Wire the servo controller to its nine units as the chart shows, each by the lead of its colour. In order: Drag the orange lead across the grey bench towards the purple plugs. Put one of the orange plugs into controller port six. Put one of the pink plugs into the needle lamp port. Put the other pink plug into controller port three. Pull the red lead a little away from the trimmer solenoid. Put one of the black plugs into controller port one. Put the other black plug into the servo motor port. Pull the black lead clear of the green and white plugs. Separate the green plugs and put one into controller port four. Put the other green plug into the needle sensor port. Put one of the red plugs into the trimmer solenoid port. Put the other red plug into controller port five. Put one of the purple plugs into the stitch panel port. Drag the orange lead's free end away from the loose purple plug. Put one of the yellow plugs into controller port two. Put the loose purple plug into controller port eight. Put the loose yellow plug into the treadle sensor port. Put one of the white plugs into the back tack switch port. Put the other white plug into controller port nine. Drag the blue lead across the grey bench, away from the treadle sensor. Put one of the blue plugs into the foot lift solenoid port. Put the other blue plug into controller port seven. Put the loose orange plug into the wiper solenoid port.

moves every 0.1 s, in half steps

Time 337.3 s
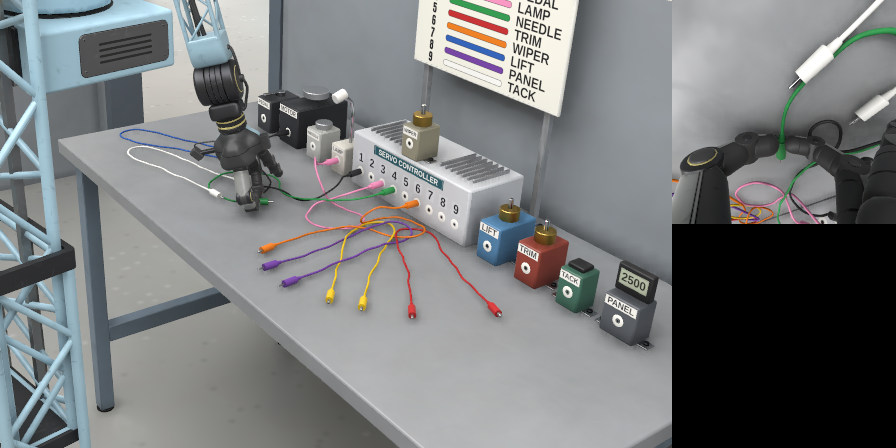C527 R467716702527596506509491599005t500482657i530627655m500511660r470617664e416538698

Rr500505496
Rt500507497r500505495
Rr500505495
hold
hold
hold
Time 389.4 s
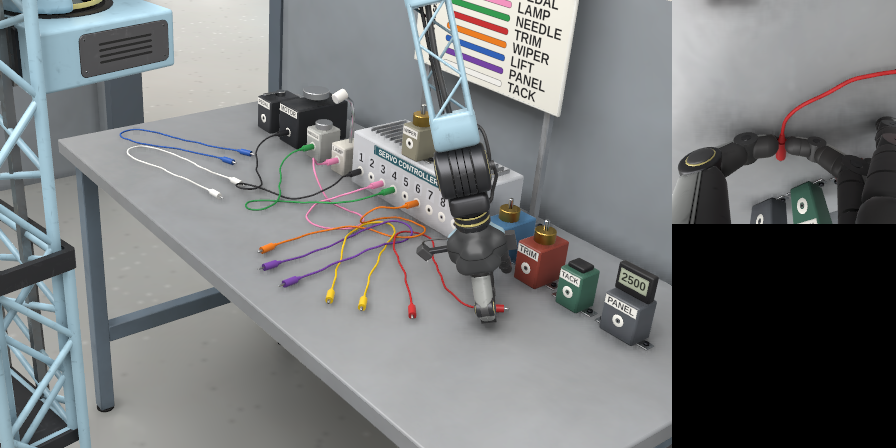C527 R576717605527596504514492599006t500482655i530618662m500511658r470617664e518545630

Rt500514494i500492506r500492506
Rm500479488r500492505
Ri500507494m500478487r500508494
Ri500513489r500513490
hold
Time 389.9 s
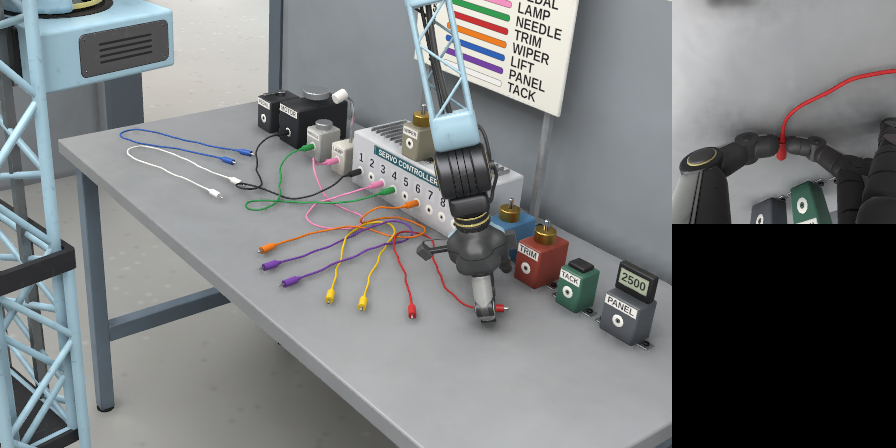C527 R575717605527596504514491599006t500482656i530625657m500511659r470620661e518545630

Rt500511495i500509492r500509492
Ri500499500
Ri500498502
Ri500497503
hold
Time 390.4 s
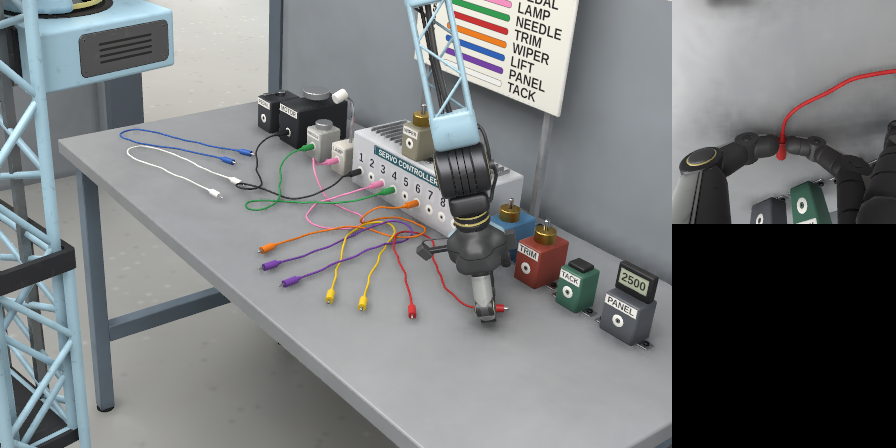C527 R575717605527596504514492599006t500482656i530627655m500511659r470626655e518545630

Rt500510496
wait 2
R496494496
R491476495
R488446495503492500500e490456508
R489426501504480501500
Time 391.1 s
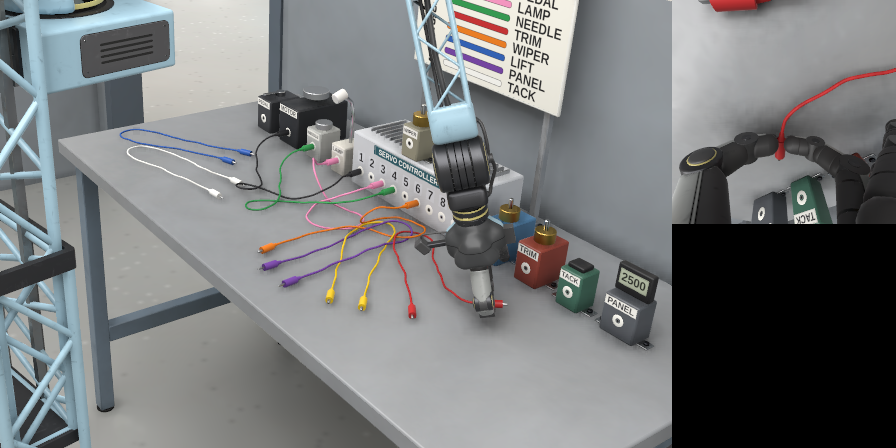C527 R574711604527596505512491599006t500481657i530626656m500510659r470627655e517540632

R492438509507462504500
R501462517512446508500
R507484525513438509500e519494458
R511492529513436509500t500510495e518516468
R516500539512436511500e513534485
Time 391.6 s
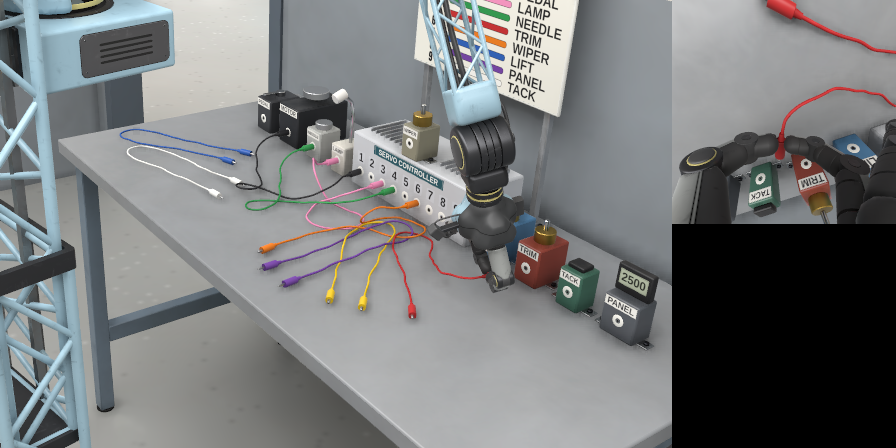C527 R574702610515596525467482593006t500481657i530626656m500510659r470627655e519533625

R525506541511440512500e514546488
R533518541508454512500e510560498
R536528538505470507500e507562501
R530528532503484503500
R521520519
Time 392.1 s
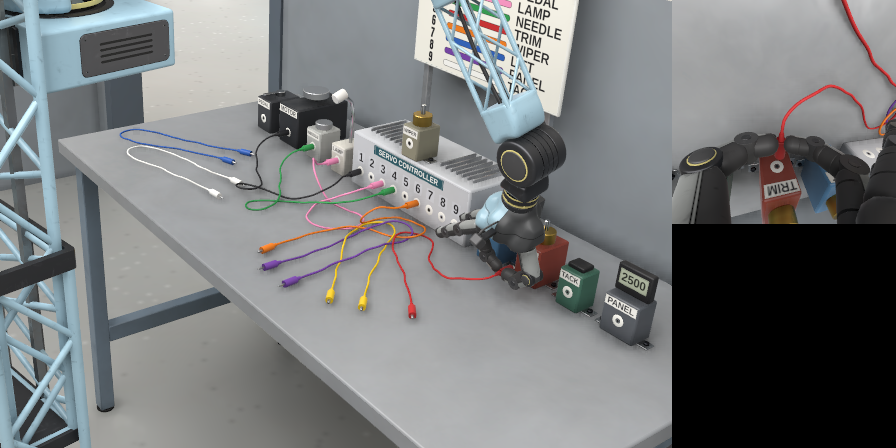C527 R581707619497595532438473574006t500481657i530626656m500510659r470627655e521547624

R512508508
hold
hold
R500500500
R501502501
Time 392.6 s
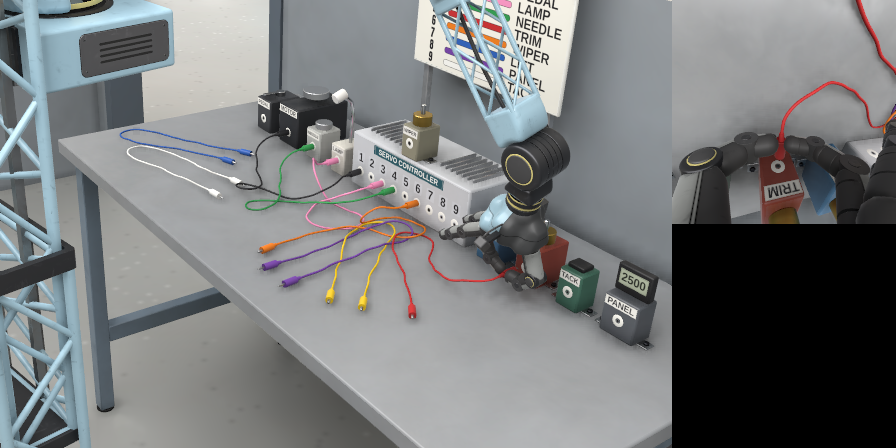C527 R583708620497594533438473574006t500481657i530626656m500510659r470627655e521549624

R509506508498500496500
R514510515497500495500
R515508516
R515504511499500499500
R512500505
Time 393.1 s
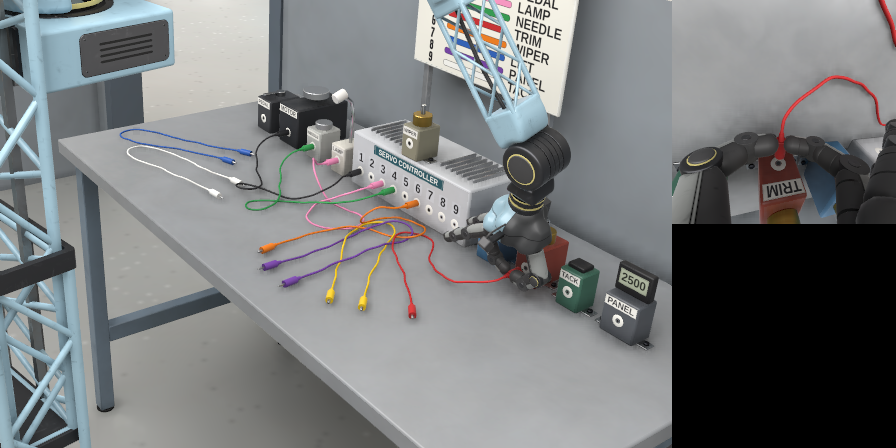C527 R586709623500595531438475574006t500481657i530626656m500510659r470627655e520551626

R504500504
hold
hold
hold
R501502501
R503504503
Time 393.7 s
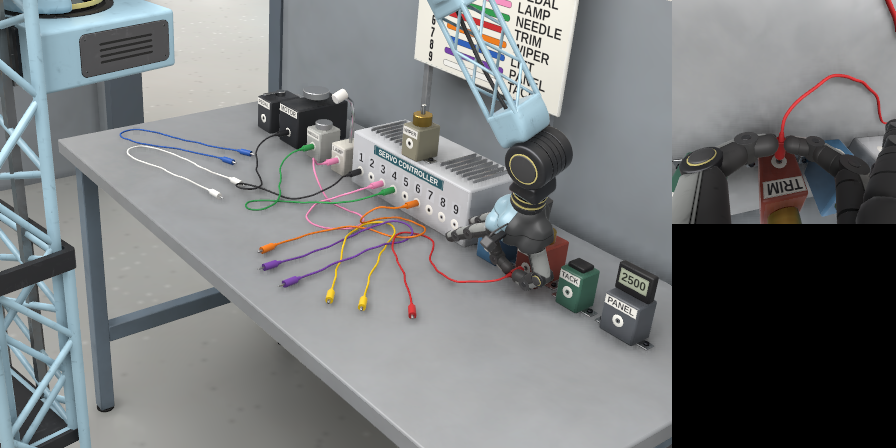C527 R587709624500595531438476574006t500481657i530626656m500510659r470627655e520552626

R504504504
R504502504
R506500505
R509500508
R512498511500496500500
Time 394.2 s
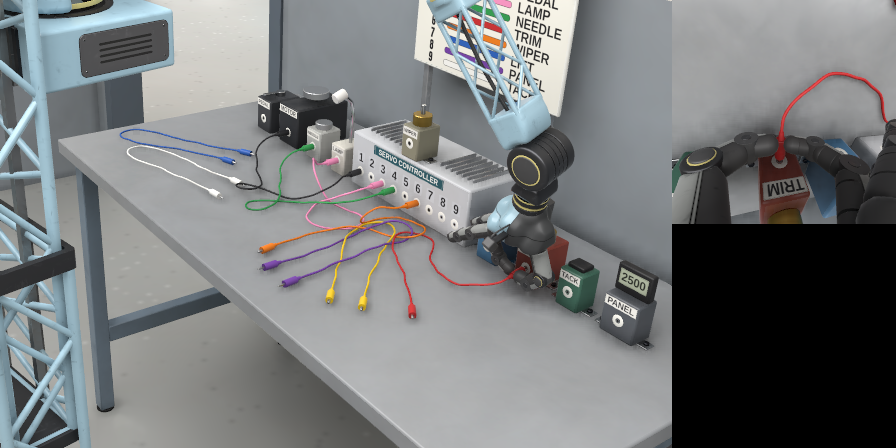C527 R588710625500595531438475574005t500481657i530626656m500510659r470627655e520554626

R513496512500494500500
R515494516
R515494516501496499500
hold
Rm500485491
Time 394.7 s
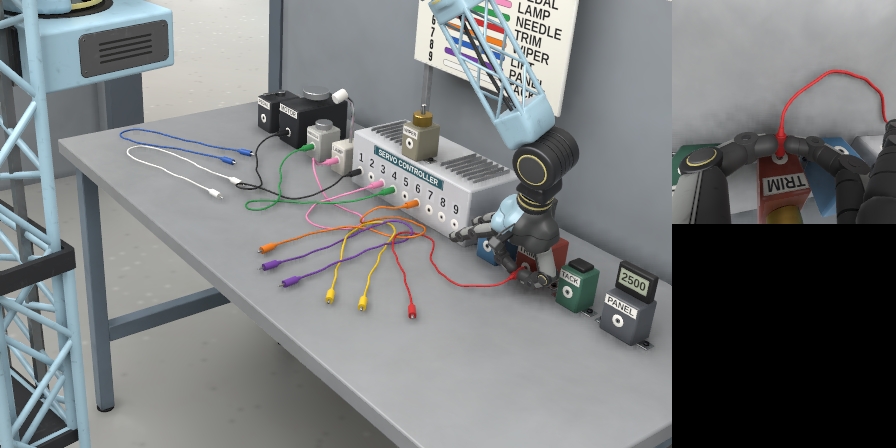C527 R589710626499595531435475572005t500481657i530626656m500510660r470627655e520555626

R509496511r500499500
Rr500499501
R506496511t500510495
R502496507
R496496504t500510496
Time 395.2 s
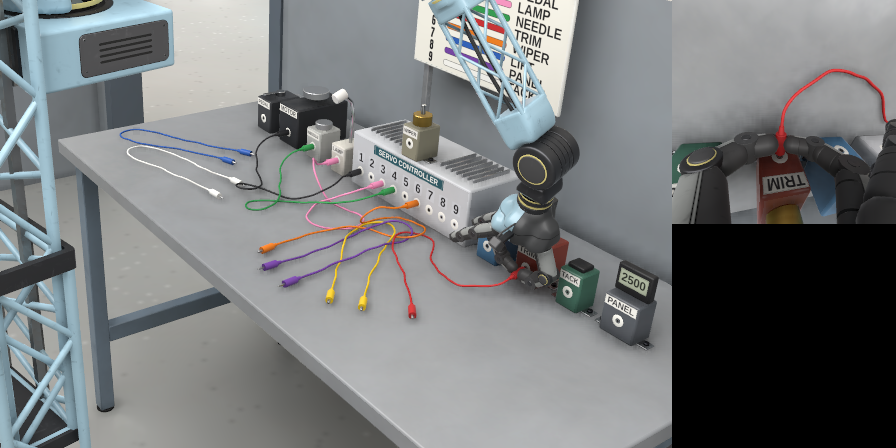C527 R589710626499595531434476572005t500481657i530626656m500510660r470626656e520555626

R486496495
R475496486
R471496482r500501499
R475496483
R482500487
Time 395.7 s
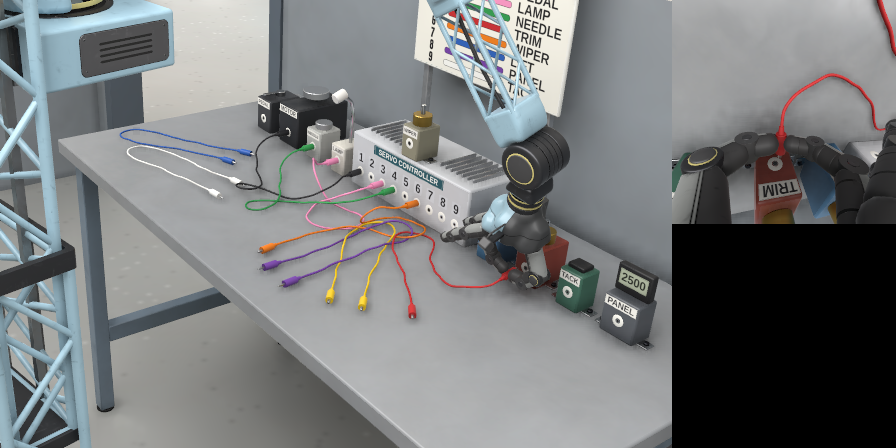C527 R584709623499595532435476572005t500481658i530626656m500510660r470626656e520551626

R490500491
R494500495499500501500t500510496
hold
hold
hold
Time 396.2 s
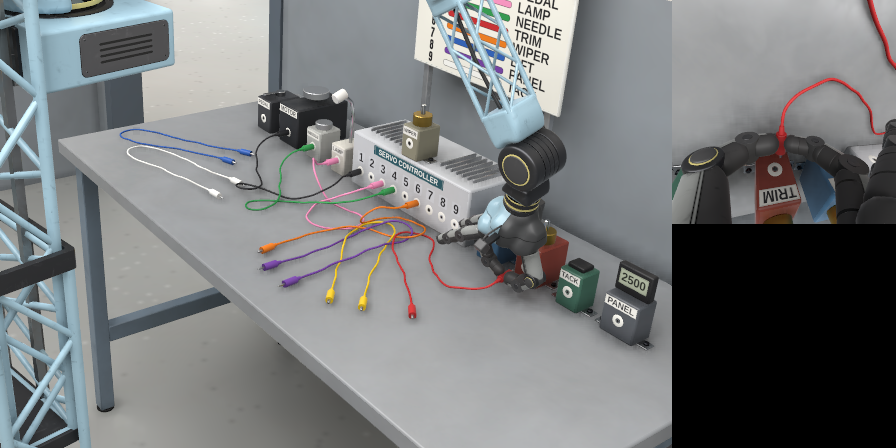C527 R583709622498595531435476572005t500482659i530626656m500510661r470626655e520550626

R482496487497506492500
R465494474493512483500
R462500471489516479500
R469508478487516478500e497462497
R481510488491510486500
